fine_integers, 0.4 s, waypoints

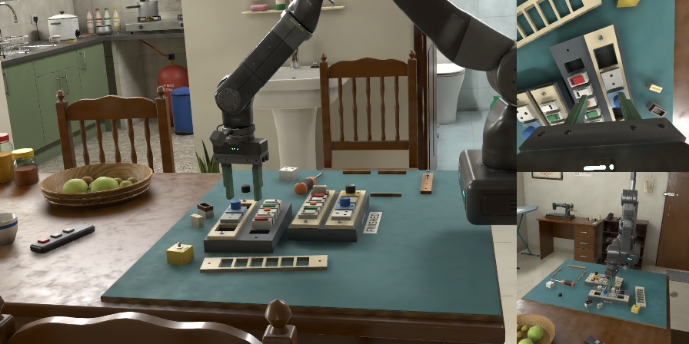R 628 -11 101, 0 1 -100, 98 -22 0, 56. Base. Camera 270 1503 573, 20 -94 -26, -98 -19 -7
62800,-1090,10117,-24456,-19597,-45,5574,0,0,0

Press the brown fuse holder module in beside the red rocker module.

73044,-10346,9441,-28555,-12958,-61,5574,-12,11,-1
